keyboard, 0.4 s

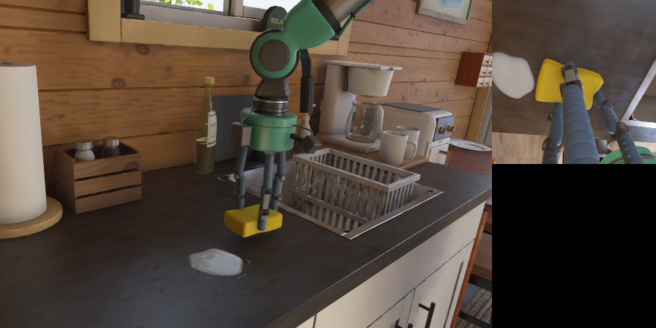R 49 317 697, -1 100 1, -14 -1 99, 61. Camera 524, 2 30 95, 100 -8 0

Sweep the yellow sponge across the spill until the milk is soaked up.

> x1
